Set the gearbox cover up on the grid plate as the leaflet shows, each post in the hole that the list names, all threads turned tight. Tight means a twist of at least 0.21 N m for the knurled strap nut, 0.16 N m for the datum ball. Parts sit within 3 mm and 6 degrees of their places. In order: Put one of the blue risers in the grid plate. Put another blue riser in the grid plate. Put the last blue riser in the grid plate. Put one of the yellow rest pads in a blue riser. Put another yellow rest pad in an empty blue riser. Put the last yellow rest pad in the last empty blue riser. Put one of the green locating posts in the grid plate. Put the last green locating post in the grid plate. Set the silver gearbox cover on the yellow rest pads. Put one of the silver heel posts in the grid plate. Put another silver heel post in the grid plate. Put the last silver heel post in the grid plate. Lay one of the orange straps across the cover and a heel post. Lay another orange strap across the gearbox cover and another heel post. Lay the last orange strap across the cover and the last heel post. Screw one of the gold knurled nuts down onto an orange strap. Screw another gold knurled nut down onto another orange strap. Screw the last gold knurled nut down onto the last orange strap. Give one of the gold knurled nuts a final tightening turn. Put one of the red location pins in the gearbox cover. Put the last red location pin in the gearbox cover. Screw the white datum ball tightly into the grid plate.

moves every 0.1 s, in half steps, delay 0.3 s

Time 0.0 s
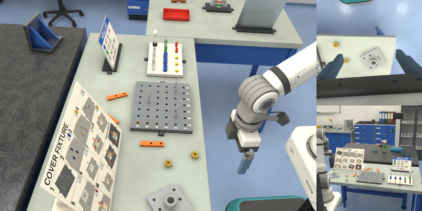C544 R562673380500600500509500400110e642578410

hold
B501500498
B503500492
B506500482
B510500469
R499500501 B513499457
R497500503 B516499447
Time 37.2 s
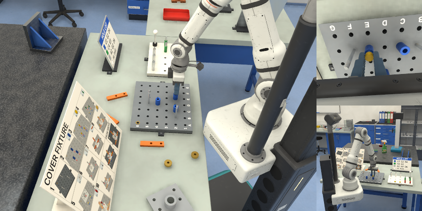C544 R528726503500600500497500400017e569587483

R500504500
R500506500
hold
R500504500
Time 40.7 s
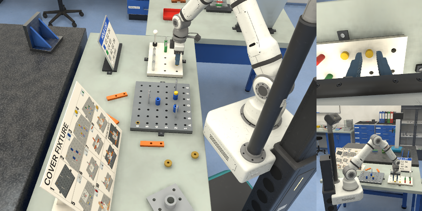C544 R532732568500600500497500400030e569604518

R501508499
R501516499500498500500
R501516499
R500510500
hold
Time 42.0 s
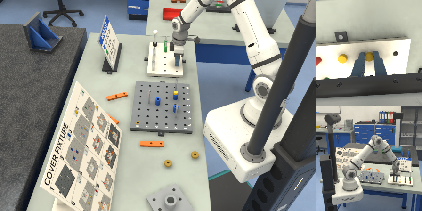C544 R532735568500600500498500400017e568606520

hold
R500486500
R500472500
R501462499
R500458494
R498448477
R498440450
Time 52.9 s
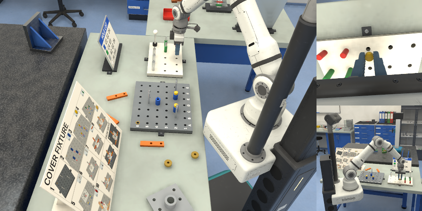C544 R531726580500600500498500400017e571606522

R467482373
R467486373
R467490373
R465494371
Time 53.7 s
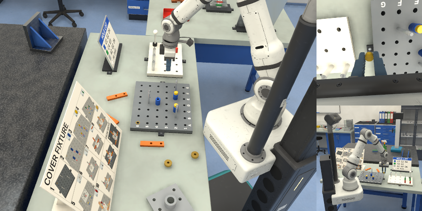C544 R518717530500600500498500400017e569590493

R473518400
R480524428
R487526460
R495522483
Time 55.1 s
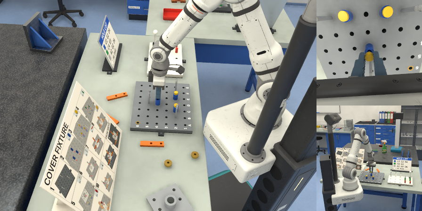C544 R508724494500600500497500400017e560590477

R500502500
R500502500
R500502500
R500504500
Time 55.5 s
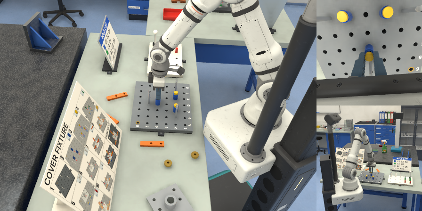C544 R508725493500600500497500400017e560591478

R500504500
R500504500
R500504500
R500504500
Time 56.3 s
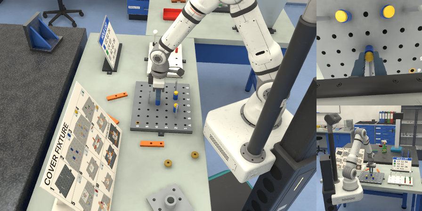C544 R508727494500600500497500400017e558592478

hold
R501502501
R500502500
hold
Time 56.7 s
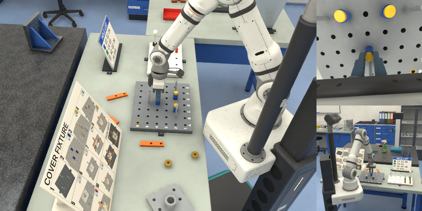C544 R508728494500600500497500400017e557592478

R500502500
hold
R500502500500500500510
hold
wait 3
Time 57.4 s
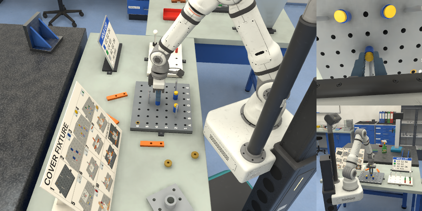C544 R508728494500600500497500400017e557592478

hold
R500496500
R501482504
R502464517
R505456553
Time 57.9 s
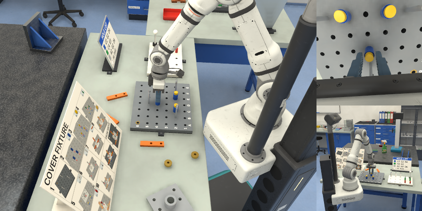C544 R508728494500600500497500400027e557592478

R508460591
R510468619
R512474631
R512480636
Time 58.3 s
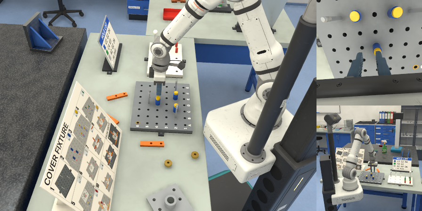C544 R509720504500600500498500400027e563590482

R510484638
R510486638
R513490638
R513492638
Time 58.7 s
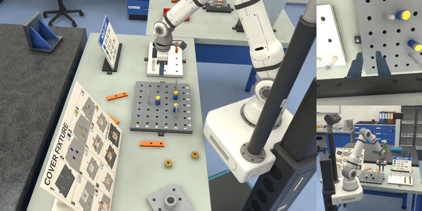C544 R511715533500600500497500400027e566592494

R512496639
R510498638
R510502638
R511508629
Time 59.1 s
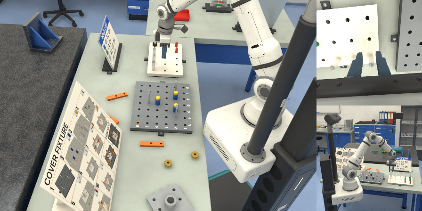C544 R514713562500600499498499400027e566599509

R510516614
R505522582
R502524550
R501520521
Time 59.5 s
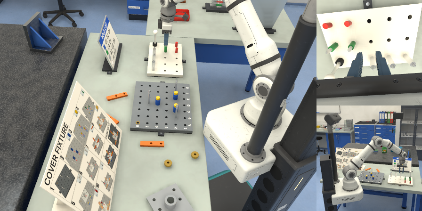C544 R517715590500600499498499400027e565612524

R500514506
R500508500
hold
hold
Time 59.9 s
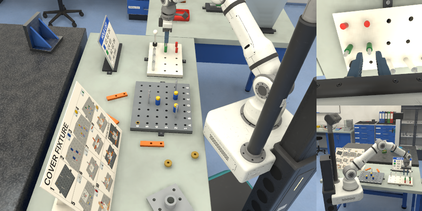C544 R517719596500600500498500400027e565617529

hold
R499520499
R500540497
R501552499
R500546500
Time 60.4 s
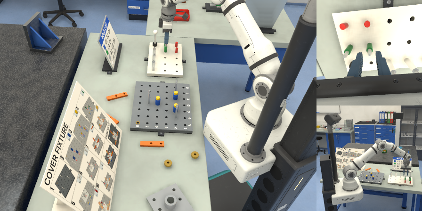C544 R517720596500600500498500400027e564618529

R500532500
R500518500
hold
hold
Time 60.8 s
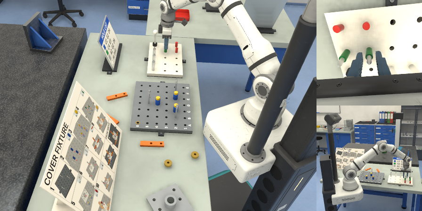C544 R517729596500600500498500400027e563622531

R500498500500500500481
hold
R500500500
hold
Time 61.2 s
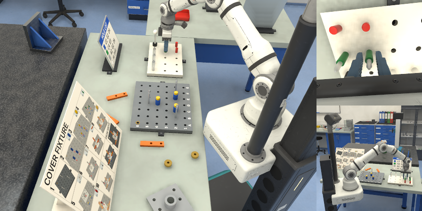C544 R517731596500600500498500400027e562623532

hold
hold
hold
hold
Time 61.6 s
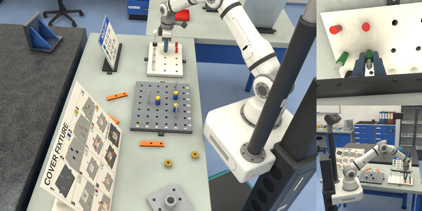C544 R517731596500600500498500400015e562623532

R500486500
R500470500
R500458500
R500454494
R501456469
R501458436
R501466401
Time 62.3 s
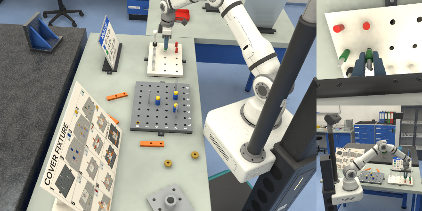C544 R517725596500600500498500400015e564619530

R502478378
R501488368
R502494367
R502498367
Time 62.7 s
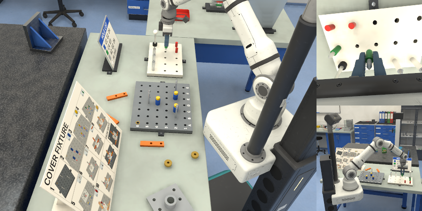C544 R517718584500600501498501400015e565609522

R502500367
R502504367
R502508367
R502510367
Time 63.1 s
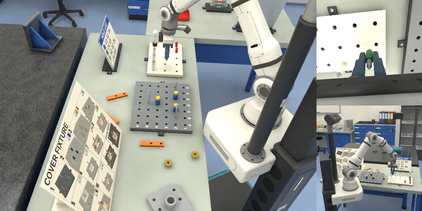C544 R517717556500600501497501400015e567597506

R502514370
R502520381
R500526397
R500528426
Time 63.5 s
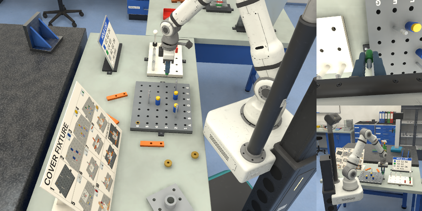C544 R518718527500600501497501400015e568590492

R502528458
R501522483
R499514496
hold
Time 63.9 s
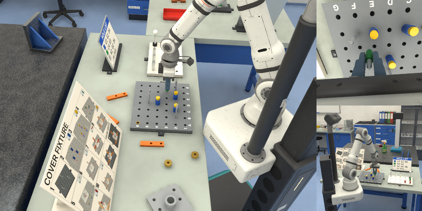C544 R518724505500600501498501400015e565589483

R500502500
hold
hold
hold
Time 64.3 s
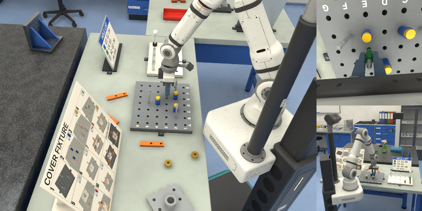C544 R518727503500600500497500400015e563590483

R500502500
R499506501
R499506501
R500504500
R500504500
R500504500
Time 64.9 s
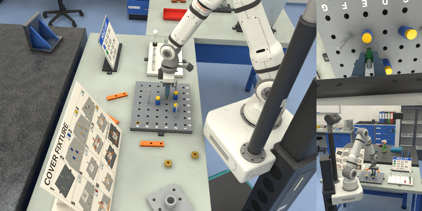C544 R518728503500600500497500400015e563590483

R500506500
R500508500
R500508500
R500508500
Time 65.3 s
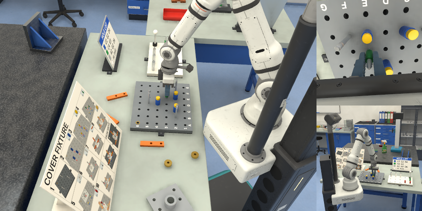C544 R518729503500600500497500400015e562591484

R500510500
R500510500
hold
hold
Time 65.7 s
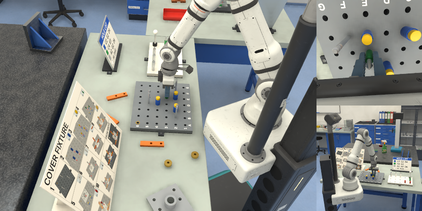C544 R518731503500600500497500400015e560592485

R500500500
hold
hold
hold
R500500500500500500510
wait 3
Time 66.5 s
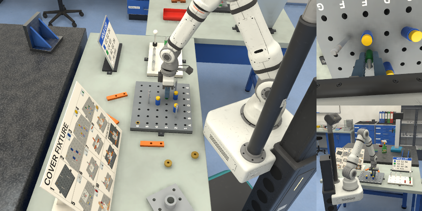C544 R518732503500600500497500400015e560592485

R500492500
R500478500
R500458500
R501438504
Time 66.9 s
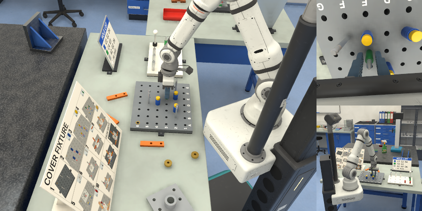C544 R518731504500600500497500400025e560592485

R501430521
R501444554
R500464588
R497478615
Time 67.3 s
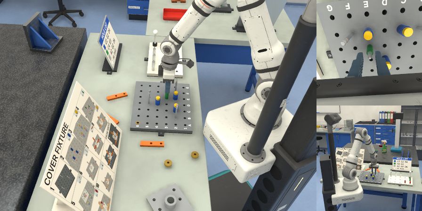C544 R518721504500600500497500400025e566588482

R498484624500500500503
R499486629
R499490629
R499494629
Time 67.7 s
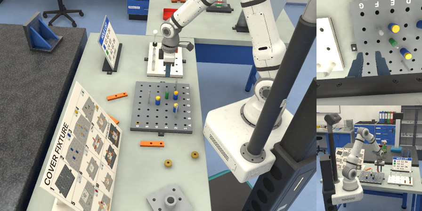C544 R518714524500600500497500400025e571587487

R499496629
R498498630
R497500629
R498502627
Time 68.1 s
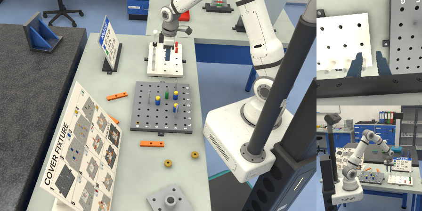C544 R518712552500600499498499400028e570593501

R499504629
R499508629
R498514624
R499518610
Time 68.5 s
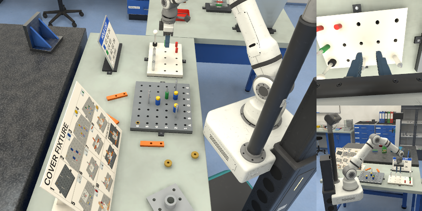C544 R518712579500600499498499400028e567603516

R498522589
R499524558
R497524530
R500518511
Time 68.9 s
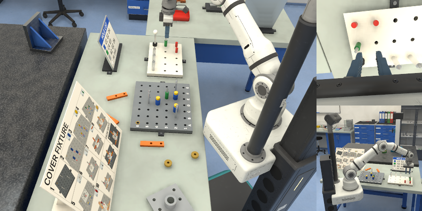C544 R518715606500600499498499400028e565623534

R500510503
hold
hold
hold
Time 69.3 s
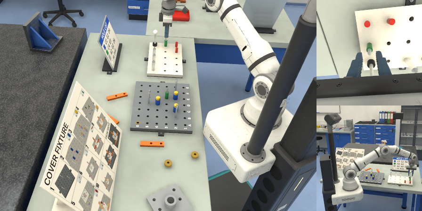C544 R517719610500600500498500400028e564629537

hold
R500522497
R500542497
R500552497
R500546500
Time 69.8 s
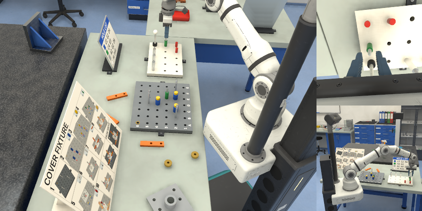C544 R517721610500600500498500400028e564629537

R501532499
R500518500
hold
R500502500
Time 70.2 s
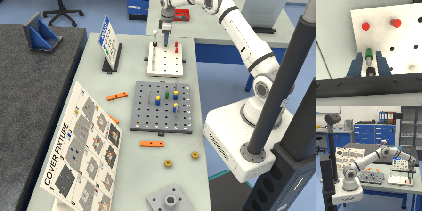C544 R517730610500600500498500400028e563633539

R500500500500500500480
hold
hold
hold
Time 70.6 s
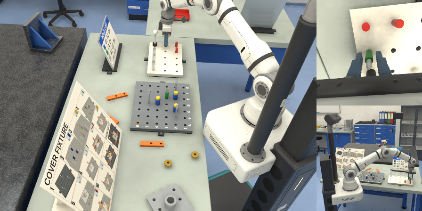C544 R517732610500600500498500400028e563634539

hold
hold
R500498500
hold
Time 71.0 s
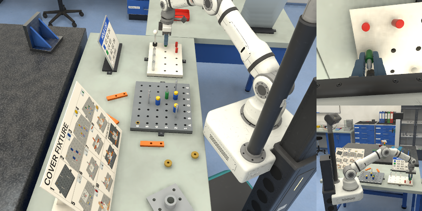C544 R517732610500600500498500400015e563634539

hold
R500484500
R500470500
R501458499
R500454494
R498454469
R495456436
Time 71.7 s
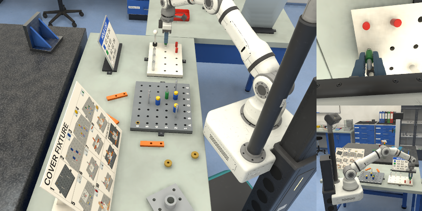C544 R517728610500600500498500400015e563633539

R492460403
R490466381
R491474369
R491478367
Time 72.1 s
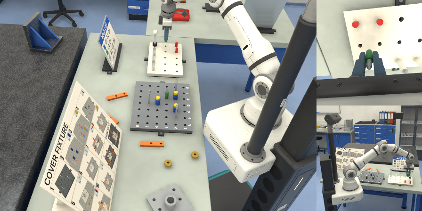C544 R517718601500600500498500400015e564623533

R491482367
R491484367
R491486367
R489490368
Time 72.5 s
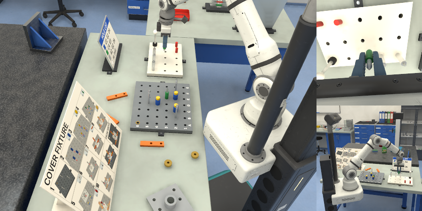C544 R514713570500600501498501400015e566602513

R489492368
R489494368
R491498367
R491500367
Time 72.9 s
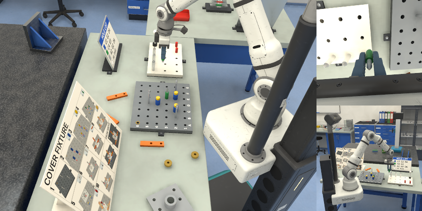C544 R512711545500600501498501400015e567594501

R489504368
R489508368
R488516369
R489526376
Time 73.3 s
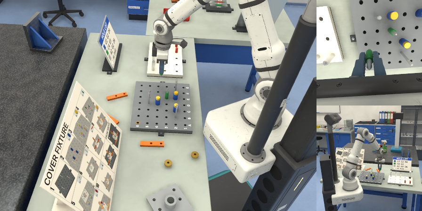C544 R510711517500600501498501400015e569588486

R492540401
R493552430
R494554464
R498546489
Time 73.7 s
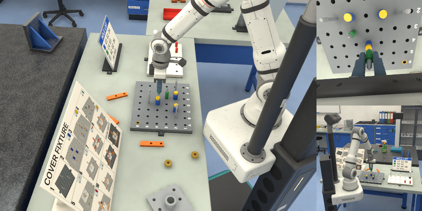C544 R508715490500600501498501400015e567586475

R500532500
R500518500
R500506500
hold
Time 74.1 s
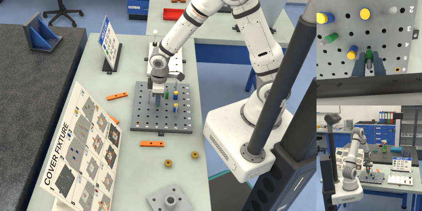C544 R507726483500600500498500400015e560590473

hold
R500502500
R500504500
R500506500
R501504501
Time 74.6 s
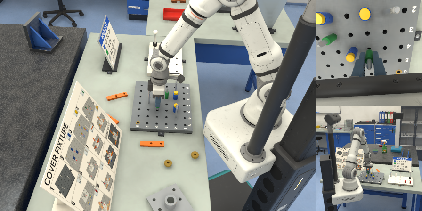C544 R507727484500600500498500400015e558591473

R500504500
R500504500
R500504500
R500506500
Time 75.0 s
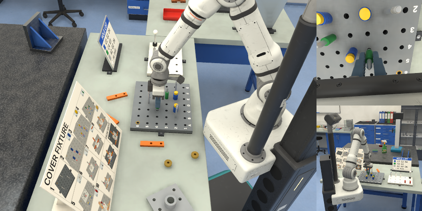C544 R507728484500600500498500400015e557592473

R500508500
R500508500
R500508500
R501510499
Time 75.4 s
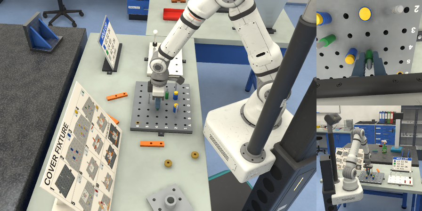C544 R507729484500600500498500400015e556592474

R500510500
R500504500
hold
hold
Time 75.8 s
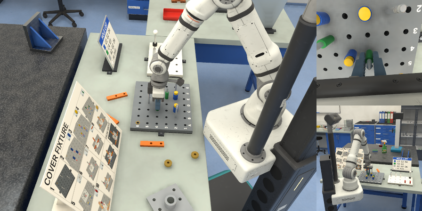C544 R507731484500600500498500400015e555593474

R500502500500500500510
hold
hold
hold
R500488500
